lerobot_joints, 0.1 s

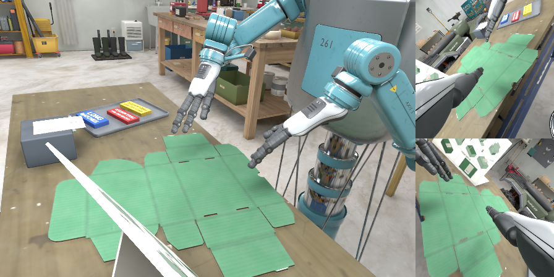R joints 49 25 -51 107 39 -89 36, 469 -81 104, -18 -1 -98, 91 38 -17, 28, tips 55 104 75, 27 140 101, 4 153 102. L joints 17 14 -14 130 22 -109 10, 385 167 101, -18 0 -98, -93 33 17, 28, tips 56 -104 74, 26 -140 101, 4 -153 102. Torso joints 369. Base. Camera 816 515 404, -45 -76 -46, -87 48 6
{"right_j1.pos": 49.2, "right_j2.pos": 25.0, "right_j3.pos": -50.6, "right_j4.pos": 106.9, "right_j5.pos": 39.2, "right_j6.pos": -88.9, "right_j7.pos": 35.7, "right_grip.pos": 29, "right_thumb_x.pos": 55.4, "right_thumb_y.pos": 104.0, "right_thumb_z.pos": 74.5, "right_index_x.pos": 26.7, "right_index_y.pos": 140.4, "right_index_z.pos": 100.9, "right_middle_x.pos": 3.8, "right_middle_y.pos": 152.8, "right_middle_z.pos": 102.3, "left_j1.pos": 16.5, "left_j2.pos": 13.7, "left_j3.pos": -13.6, "left_j4.pos": 130.3, "left_j5.pos": 22.0, "left_j6.pos": -109.3, "left_j7.pos": 9.7, "left_grip.pos": 29, "left_thumb_x.pos": 55.8, "left_thumb_y.pos": -103.6, "left_thumb_z.pos": 74.0, "left_index_x.pos": 26.4, "left_index_y.pos": -140.5, "left_index_z.pos": 100.8, "left_middle_x.pos": 3.9, "left_middle_y.pos": -153.2, "left_middle_z.pos": 101.6, "t1.pos": 369.1, "forward.pos": 0.0, "left.pos": 0.0, "turn_left.pos": 0.0}

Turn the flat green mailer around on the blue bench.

{"right_j1.pos": 49.0, "right_j2.pos": 24.9, "right_j3.pos": -50.7, "right_j4.pos": 106.1, "right_j5.pos": 39.7, "right_j6.pos": -88.0, "right_j7.pos": 34.6, "right_grip.pos": 29, "right_thumb_x.pos": 55.3, "right_thumb_y.pos": 104.0, "right_thumb_z.pos": 74.6, "right_index_x.pos": 27.2, "right_index_y.pos": 143.4, "right_index_z.pos": 97.0, "right_middle_x.pos": 3.9, "right_middle_y.pos": 152.9, "right_middle_z.pos": 102.2, "left_j1.pos": 16.8, "left_j2.pos": 13.6, "left_j3.pos": -13.5, "left_j4.pos": 129.5, "left_j5.pos": 22.9, "left_j6.pos": -109.0, "left_j7.pos": 9.2, "left_grip.pos": 30, "left_thumb_x.pos": 55.8, "left_thumb_y.pos": -103.7, "left_thumb_z.pos": 73.9, "left_index_x.pos": 27.2, "left_index_y.pos": -143.4, "left_index_z.pos": 96.9, "left_middle_x.pos": 4.0, "left_middle_y.pos": -152.8, "left_middle_z.pos": 102.2, "t1.pos": 369.1, "forward.pos": 0.0, "left.pos": -0.1, "turn_left.pos": 0.0}
